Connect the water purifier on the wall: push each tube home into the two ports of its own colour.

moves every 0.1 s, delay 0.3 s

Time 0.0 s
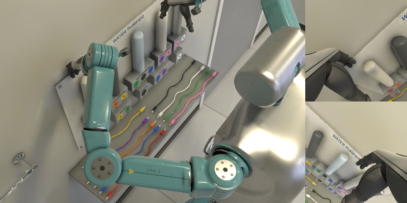C554 R521695477500600500421500561096t515488623i521606624m504606625e597672502 L450709423500600500579500439096t515512623i521394624m504394625e470697345

hold
L509505492
L524513479499500501500
L535519469
L538520466498500501500m500501500
L537520466
L537520467498500500500e504503470
L537520467498500500500e507496469
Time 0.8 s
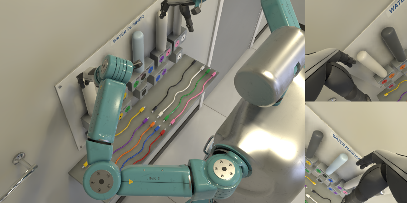C554 R521695477500600500421500561096t515488623i521606624m504606625e597672502 L462716412498600499579501439096t515512623i521394624m504393625e469702334

L538520466498500500500e507496470
L529515475e505499479
L513507488499500500500
hold
hold
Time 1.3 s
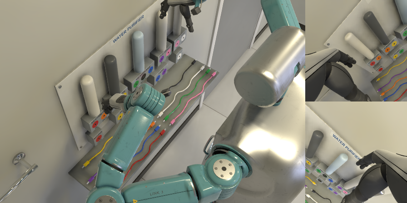C554 R521695477500600500421500561096t515488623i521606624m504606625e597672502 L479725397497600497579501439096t515512623i521394624m504394625e472702322

L500500501
hold
L500501501
L498504503
Re500500500 L496508506500501500500e499508503
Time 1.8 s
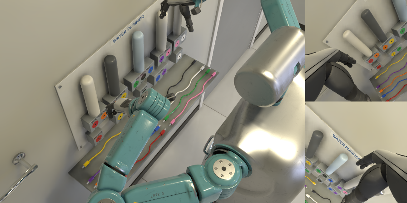C554 R521695477500600500421500561096t515488623i521606624m504606625e597672502 L481726395497600496579500439096t515512623i521394624m504394625e472702319

L494511509501501500500e498514505
L493515511501501500500e498517507
L492520513501502500500e498521505
L491525514501502501500e499525505
L490529515502501501500e501529507
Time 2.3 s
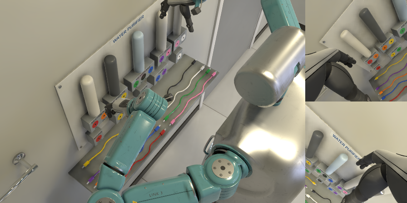C554 R521695477500600500421500561096t515488623i521606624m504606625e597672502 L479730398497600497579500438096t515512623i521394624m504394625e472705321

L491532515502501501500e503533507
L491537514501501501500e505536506
L492542512e508538504
L494545509500500502500e512541502
L496547506e516542500
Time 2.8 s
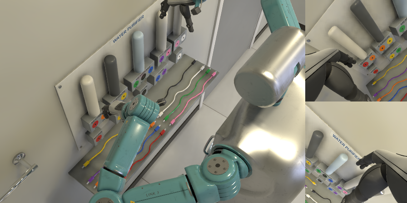C554 R521695477500600500421500561096t515488623i521606624m504606625e597672501 L474744406496600499577502436096t515512623i521394624m504394625e472719325

L498549503499499503500e519541497
L500551499498499503500e522540495
L502551495497499503500e525539493
L504550490496498503500e528536491
L507547487496498503500e529532490
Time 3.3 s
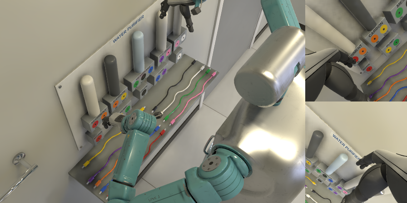C554 R521694477500600500421500561096t515488623i521606624m504606625e597672502 L472769409493600498577504437096t515512623i521394624m504394625e479740326

L509544485495499503500e530528488
L510541483494499503500e529525488
L510536483495499503500e528520489
L510532483495499502500e525517489
L510526485495499502500e522513491
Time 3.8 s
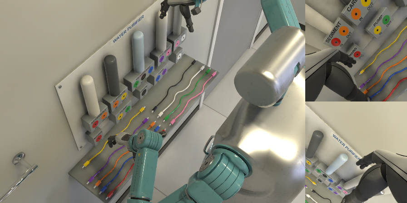C554 R521695477500600500421500561096t515488623i521606624m504606625e597672502 L475794403488599489578503438096t515512623i521394624m504394625e493758321

L509521487496500502500e519509492
L507515489497500501500e514506494
L505509493498500501500e509504496
L502504497e504502499
L500501499499500500500
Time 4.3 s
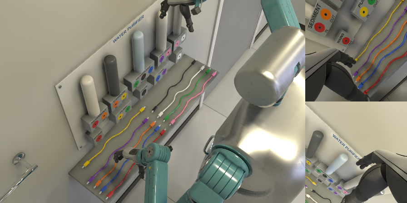C554 R521695477500600500421500561096t515488623i521606624m504606625e597672502 L480809394485597481579501439096t515512623i521394624m504394625e507766315

hold
L500500500
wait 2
Li499500500m500507500
Li497500500m500533495
Li495500500m501556473
Li495500500m502553456
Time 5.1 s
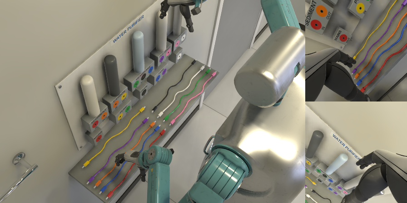C554 R521695477500600500421500561096t515488623i521606624m504606625e597672501 L480810393484597479579500439096t515512623i521394624m504394625e508767315

Lm502531459
hold
Lm500503491
Lm500500494
hold
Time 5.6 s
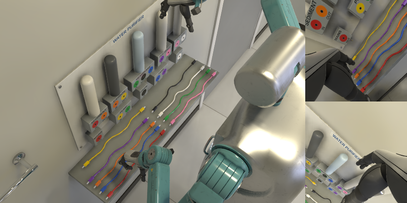C554 R521695477500600500421500561096t515488623i521606624m504606625e597672501 L480810393484597479579500439072t515512623i516395624m506455586e508767315

hold
hold
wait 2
R499504499498500500500
R499510497494501500500
R498519494488501499500
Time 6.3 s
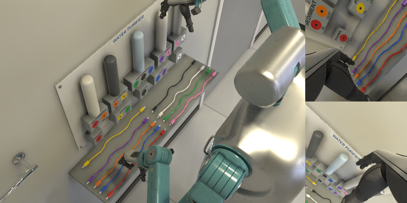C554 R521695477500600500421500561096t515488623i521606624m504606625e597672501 L480810393484597479579500439072t515512623i515395624m506456574e508767315

R498527491482502499500
R499535487476504498500e506522511
R500539483470507497500e510527513
R502541479464510496500e510533513
R504542476460513494500e513538513
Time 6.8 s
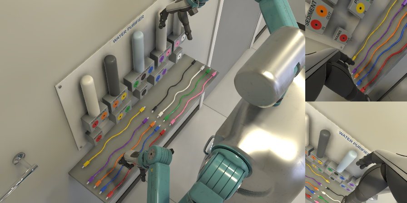C554 R520704473501598480422514561096t515488623i521606624m504606625e598678504 L480810393484597479579500439072t515512623i515395624m506456574e508767315

R507540475456517491500e518541512
R508535475453521488500e521543510
R508531477451525485500e525543507
R507527483450529481500e529540504
R506524490449532477500
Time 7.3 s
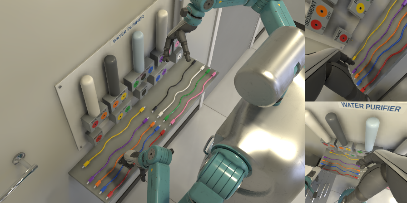C554 R522724459498561421441563550096t515488623i521606624m504606625e604695510 L480810393484597479579500439072t515512623i515395624m506456574e508767315

R506524498449534474500
R505527507450535471500
R506531515452536469500
R508536520455536468500
R511541524458535467500
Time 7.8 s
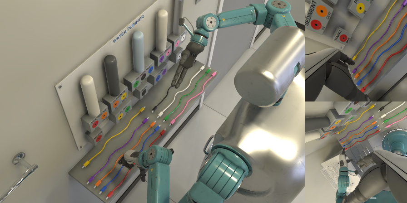C554 R524734453453485413489599489096t515488623i521606624m504606625e619716512 L480810393484597479579500439072t515512623i515395624m506456574e508767315

R515545525461533467500e533510490
R520547524465531469500e531505490
R524547521469529471500e527502490
R526544518474526474500
R526539514478522477500
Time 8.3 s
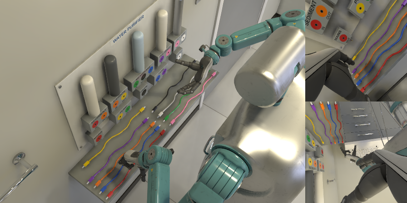C554 R529758468402489485507554416096t515488623i521606624m504606625e641725507 L481810393484597479579500439072t515512623i515395624m506456574e508767315

R524533511482518481500
R520526508487514485500
R515518505492510489500
R508509502496506494500
R503503500498502498500
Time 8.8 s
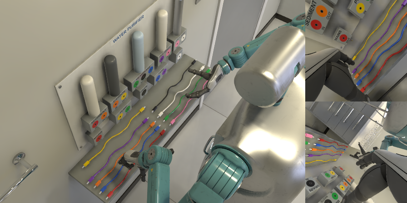C554 R542779477406529519486519403096t515488623i521606624m504606625e651723503 L480810393484597479579500439072t515512623i515395624m506456574e508767315

hold
hold
hold
R499500500
R496502501499503499500
R493504503497507498500
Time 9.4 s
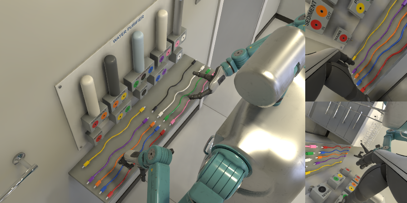C554 R544781477409535523482516403096t515488623i521606624m504606625e652722503 L480810393484597479579500439072t515512623i515395624m506456574e508767315

R489506505494511497500
R486509508492516495500
R483511509490521494500e489520499
R482513510487525494500e487523498
R483513510484528495500
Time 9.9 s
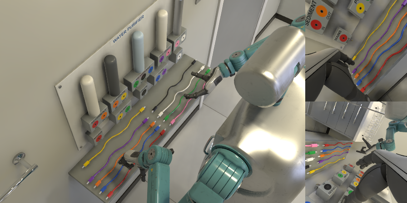C554 R541784479414540531471511405096t515488623i521606624m504606625e650725503 L480810393484597479579500439072t515512623i515395624m506456574e508767315

R485515511482532494500
R489516510480535494500
R494517508479537495500e484531488
R500517506478538496500e485530486
R504517504478539496500e486530483
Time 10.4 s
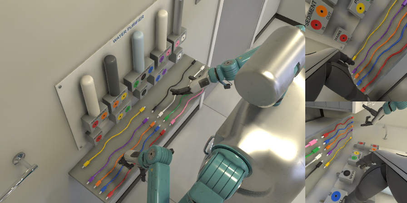C554 R533792486442561554428493431096t515488623i521606624m504606625e643738501 L480810393484597479579500439072t515512623i515395624m506456574e508767315

R510518501478540496500e487530481
R514517498480539497500e488528480
R516516495482536497500e490525479
R517514493484533497500e491522479
R517512492486530497500e492518481
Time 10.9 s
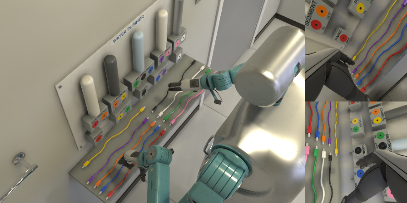C554 R537802488486586549401485499096t515488623i521606624m504606625e635754493 L480810393484597479579500439072t515512623i515395624m506456574e508767315

R516510492489525497500
R514507493492519497500
R510505495495513497500
R505503496497508498500
hold
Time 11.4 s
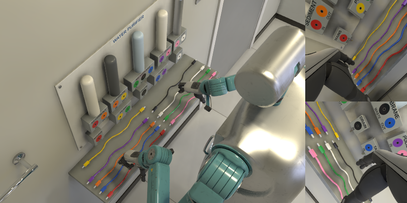C554 R546809483512596525415496553096t515488623i521606624m504606625e631765483 L480810393484597479579500439072t515512623i515395624m506456574e508767315

R500500500
hold
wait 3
Ri499500500m500493500
Ri497500500m500467494
Ri495500500m501444473
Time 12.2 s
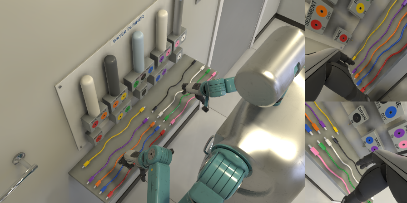C554 R548810481516597520421500561096t515488623i521606624m504606625e630767480 L480810393484597479579500439072t515512623i515395624m506456574e508767315

Ri495500500m502447456
Rm502469459
hold
Rm500497491
Rm500500494
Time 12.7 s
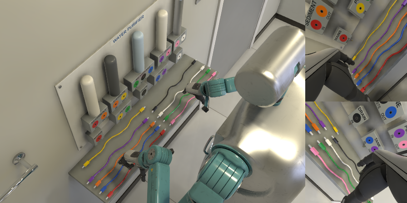C554 R548810482516597520421500561073t515488623i516605624m505548593e630767480 L480810393484597479579500439072t515512623i515395624m506456574e508767315

hold
R500502500e502507493 L500502500e508508501
R500509500e505522478 L500509500e522522503
R500516499e506535466 L501516500e532534505
R501518499e505538462 L500518500e534537507
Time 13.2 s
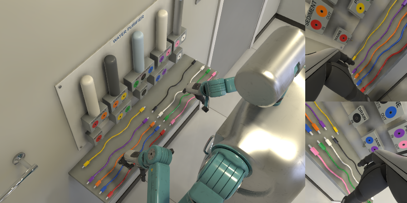C554 R548810482516597520421500561072t515488623i515605624m506544575e630767480 L480810393484597479579500439072t515512623i515395624m506456574e508767315

R500513500e503531463 L500513500e533531509
Re501519468 Le528519509
hold
R500500500
hold
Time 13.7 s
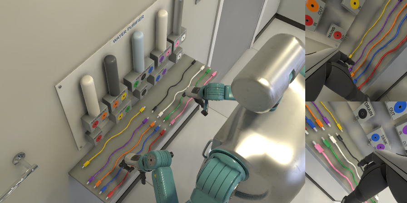C554 R548817481516597520421500561072t515488623i515605624m506544574e632782464 L481817393485597479579500439072t515512623i515395624m506456574e523781318

hold
hold
B500502500
B499511500
B499526500
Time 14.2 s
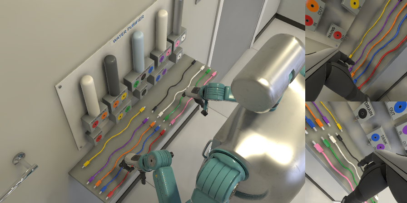C554 R548817482516597520421500561072t515488623i515605624m506544574e632784460 L480817393484597479579500439072t515512623i515395624m506456574e526783319

B498541500
B497551500
B497554500
B498551500
B498542500
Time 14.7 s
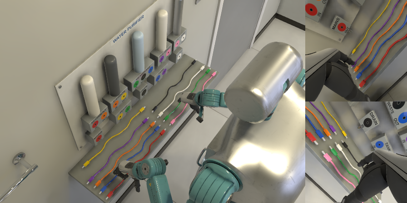C554 R539817468516597520421500561072t515488623i515605624m506544574e623784447 L471817380484597479579500439072t515512623i515395624m506456574e517783306

B499528500
B500512500
hold
hold
hold
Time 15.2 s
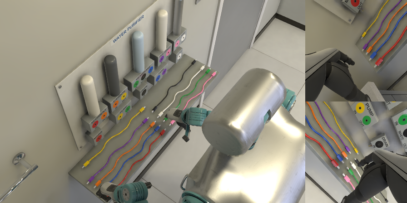C554 R528817451516596521421500561072t515488623i515605624m506544574e612784431 L460817363484597480579500439072t515512623i515395624m506456574e506783290

hold
hold
hold
hold
hold
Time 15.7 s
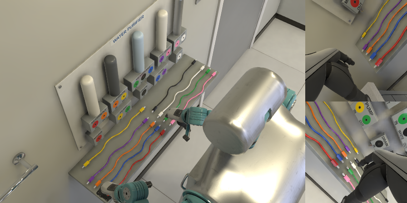C554 R528817452516597520421500561072t515488623i515605624m506544574e612784431 L460817364484597479579500439072t515512623i515395624m506456574e506783290

hold
hold
hold
hold
hold
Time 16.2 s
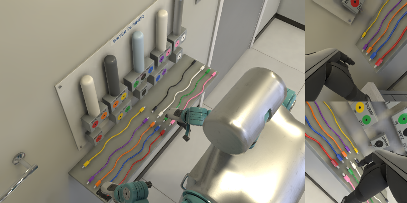C554 R528817453516597520421500561072t515488623i515605624m506544574e612784431 L460817364484597479579500439072t515512623i515395624m506456574e506783290

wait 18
R501515499t500505502i500490502 L501515501t500495502i500510502
R501530497500499500500t500510502i500484501 L503530503t500490502i500516501
R501537496500498500500t500511501i500484497 L504536504t500489501i500516497
R501534497t500512500i500488492 L503533503t500488500i500512492
R501521498t500509496i500489484 L502522502t500491496i500511484
R501507499t500510491i501489486 Lt500490491i501511486
R500501500t500513483i501490490 Lt500487483i501510490
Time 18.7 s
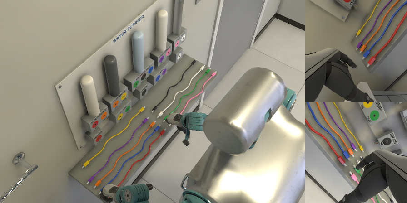C554 R529827452516597521420500560056t515496625i515590625m506544574e614784429 L461827365484596479579500439056t515504625i515410625m506456574e509784290

R500500500i501490496 Li501510496
Rt501511490i501490500 L500500500500499500500t501489490i501510500
Rt501510496i501488500 Lt501490496i501512500
Rt501510498i500495500 Lt501490498i500505500
Rt501510499i501495499 Lt501490499i501505499
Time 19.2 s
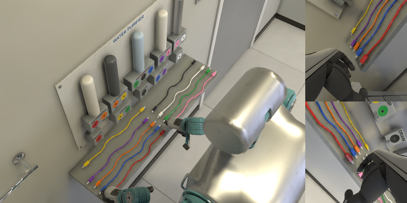C554 R529832451516597521420500560029t516514610i516573608m506544574e614784428 L462832366484597479579500439029t516486610i516427608m506456574e510784291

Ri500497500
R491500499501500502500t501507500 L498500509t501493500
R473501498503500504500t500500499i501495498m500500499 L496501527t500500499i501505498m500500499
R460502497505500506500t500497500i500499500m500500501 L495503539t500503500i500501500m501500500
R459504496505500506500t500501500m500500501 L496506537t500499500
